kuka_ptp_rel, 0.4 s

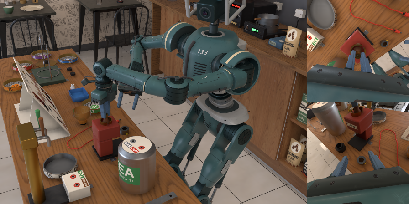R joints 35 69 -59 137 -138 36 26, 394 -126 127, 54 61 -58, 74 -67 -1, 62. L joints 90 5 -83 62 -93 96 -3, 542 -3 191, 1 -1 -100, -86 -51 0, 16. Torso joints 389. Base. Camera 961 1170 934, -42 -77 -49, -88 47 1

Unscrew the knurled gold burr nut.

L: PTP_REL {A1 -0.20, A2 0.05, A3 0.38, A4 0.16, A5 -0.48, A6 0.15, A7 48.19}
L: GRIP(0.0)
